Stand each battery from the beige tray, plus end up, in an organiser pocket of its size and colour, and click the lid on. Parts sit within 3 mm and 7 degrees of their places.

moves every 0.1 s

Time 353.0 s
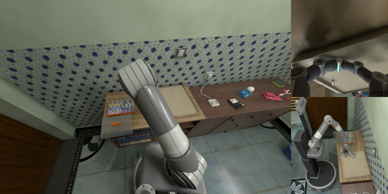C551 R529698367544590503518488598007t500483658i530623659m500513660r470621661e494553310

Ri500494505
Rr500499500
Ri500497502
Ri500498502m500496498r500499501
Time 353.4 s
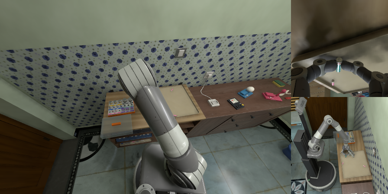C551 R529698367544590503518488598007t500483658i530617663m500513660r470619662e494553310

Rt500503499i500496503r500493505
R499497500i500494504
R497486500500500502500i500496503r500494504
R493476501500501504500i500495503r500494504
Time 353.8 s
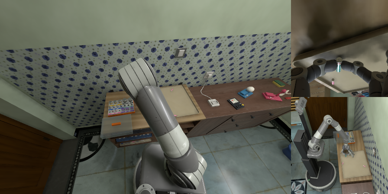C551 R529695367543590504518488598007t500483658i530612667m500513660r470612667e495551309

R483475503501502509500t500503498i500495503r500494504
R472478506501503514500
R467480507502504517500
R466482507503505518500i500498501r500498501
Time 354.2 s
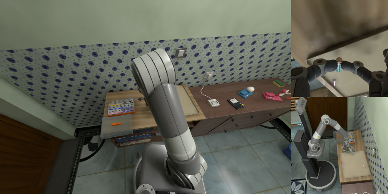C551 R517685369526597504524489597007t500483658i530607670m500513660r470607670e507541304

R466484507503505517500
R466485507503504517500
R467487507504505518500
R467488506504505518500
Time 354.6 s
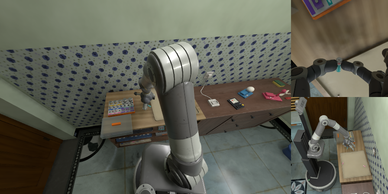C551 R502679372501600509533492594007t500483658i530606671m500513660r470605671e517536301

R466490506504505518500
R466492506505505517500
R466494507506505517500
R467495506506505517500
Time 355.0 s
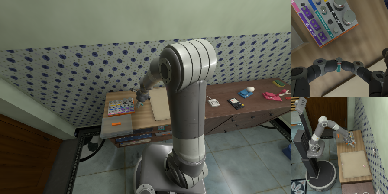C551 R488675374480597515540494591007t500483658i530606671m500513660r470605671e524535301

R470497505505505516500
R473499505505504514500
R477500504505504512500
R483500503504503509500e522505513
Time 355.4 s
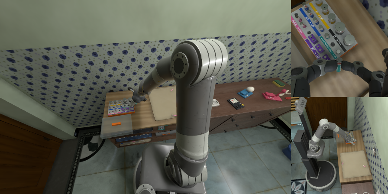C551 R474674377460588526548496588006t500483658i530606671m500513660r470605671e533536306

R488500502503502507500e521506513
R488501502502502507500
R489502502502502506500
R489501502502502506500
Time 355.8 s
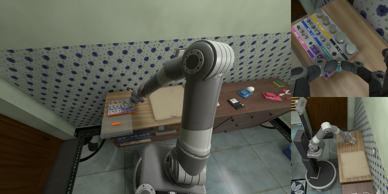C551 R469674378454584530551497586006t500483658i530606671m500513660r470605671e543539313

R487501502502502506500
R487500503503502507500e557537532
R485499503504503508500e554543532
R484499504504503508500e541542527
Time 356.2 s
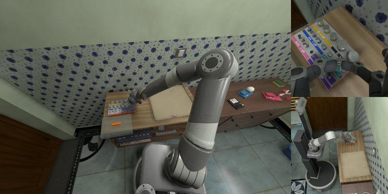C551 R463675379448578535554499584006t500483658i530606671m500513660r470605671e564553325

R486506502503502506500e526537523
R492514501502501504500e516532520
R497512500e510522514
R500505500e505510506
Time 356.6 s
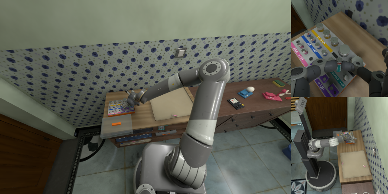C551 R458678380443572539556500583006t500483658i530606671m500513660r470605671e572566333

Re502503501
hold
hold
R499503499t500502499i500501499r500501499
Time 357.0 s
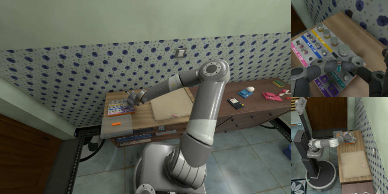C551 R458678380443572539556500583006t500483658i530606671m500513660r470605671e572566334

R499508499i500503498m500497499r500503498
R499510500i500505497r500505497
R500509501i500506497r500506497
R500506500i500505497m500498499r500505497
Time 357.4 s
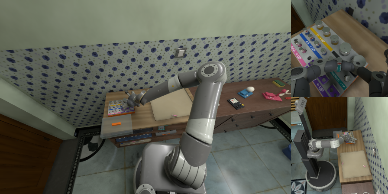C551 R458682380443572539556500583007t500483658i530610668m500513661r470610668e573571336

R500505500500500501500t500501499i500504497r500504497
R500504500502500503500i500503498r500503497
R500502500504500505500i500503498r500503498
R501502499504500505500i500502498r500503498
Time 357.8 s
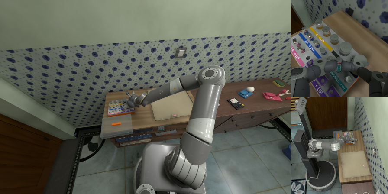C551 R458684380440569541556499583007t500483658i530615665m500513661r470615665e578579338

R502503499503500505500i500502499
R503503498499500499500
R504501498494500492500i500501499r500501499e473463494
R502500497492500488500i500502498e457448490
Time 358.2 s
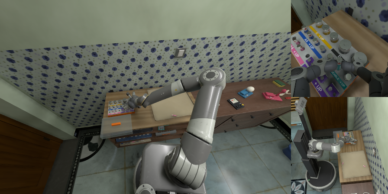C551 R459685380442571540556500583007t500483658i530618663m500513661r470616664e578578338

R501499497491500487500i500503497e447445485
R502499498492500489500
R501499498494500492500e452461482
R501498500497500494500
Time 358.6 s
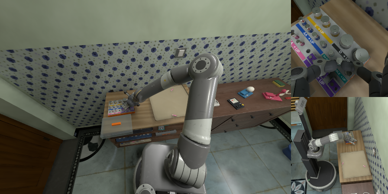C551 R460685378454583531556500583007t500483658i530615665m500513661r470617663e558558332

R501498502497500494500
R501499500496500494500e475486491
R499499500496500492500
R501501499493500489500
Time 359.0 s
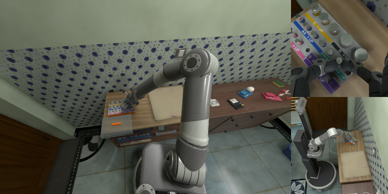C551 R460684379460587528556499583007t500483658i530615665m500513661r470617663e549553329

R502502498491500488500
R500503499491500488500
R498504499492500488500
R499505500492500488500
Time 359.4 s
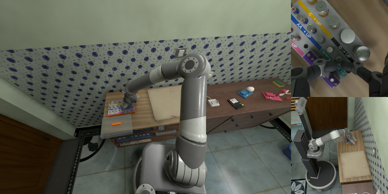C551 R461686378476596517556500583007t500483658i530615665m500513661r470617663e548561335

R499503500494500492500
hold
R500500500500500499500
hold
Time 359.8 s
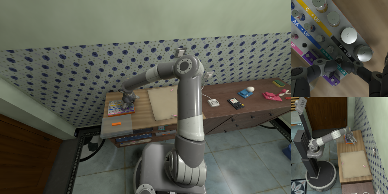C551 R461687378486598510556500583007t500483658i530615665m500513661r470617663e545563338

Ri500505496r500501500
Ri500503498m500499500
Rt500499500i500499500m500501500r500499500
Rt500498500i500499501m500502500
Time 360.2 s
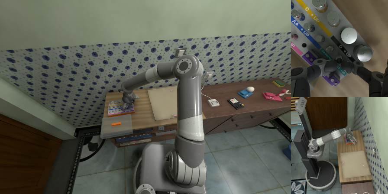C551 R461687378486598510556500583007t500483658i530617664m500513661r470619662e545563338

Rt500497500i500499501m500503500r500500499
Ri500497502r500501499
Rt500498500i500499501
hold
Ri500501500
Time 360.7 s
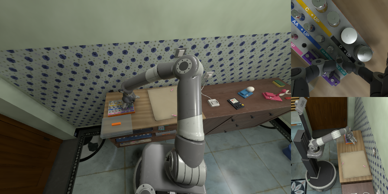C551 R461687378486598510556500583012t500480658i530615665m500516661r470617662e545563338

R501493500i500501500
R503482499500501500500
R516480496500505499500t500501500i500505496m500501499r500503498
R534486492499510498500i500507494r500505496
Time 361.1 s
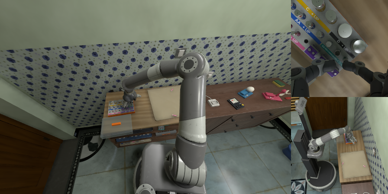C551 R466681377487599511561499580013t500480658i530618663m500516660r470619661e548559334

R547493490499513497500t500492500i500507494m500509499r500505496
R551497489499514497500t500483502i500505495m500517500r500504497
R551500488499514497500i500504497r500503498
R551501488499514497500
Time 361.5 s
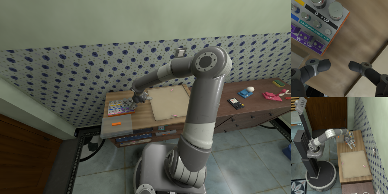C551 R488680372494599512576497565041t500467659i530624657m500531660r470625657e556549323

R551501489499514497500i500501499
R552502489498515496500t500498500
R551503489498515496500t500499499
R551503489498514497500t500500499
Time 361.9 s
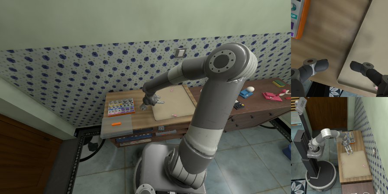C551 R511681367501599511589494546046t500464659i530624657m500533660r470625657e561542313

R551504489498514497500
R552505489498515497500e506491483
R551506489498515497500
R550506489498514497500
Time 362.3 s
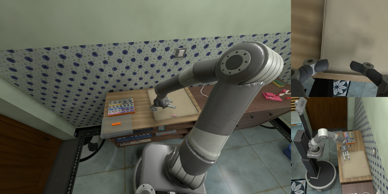C551 R531682363506600508596492528046t500464658i530624657m500533660r470625657e565538306

R551507489498514497500
R551507489498514497500
R550507489497514497500
R549507490497514497500
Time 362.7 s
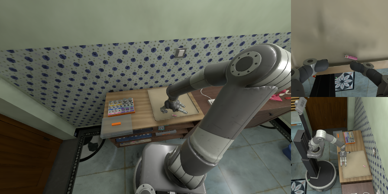C551 R557686357511599502599489504046t500464658i530624657m500533660r470625657e571538301

R538509492498511498500
R522512495499506499500
R510510498500503499500
R503505499
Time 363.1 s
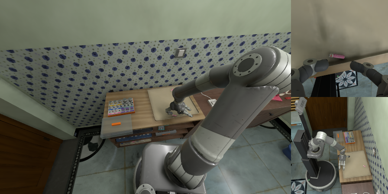C551 R566690355512599499599488495046t500464658i530624657m500533660r470625657e575540302

hold
hold
hold
hold
R499507501
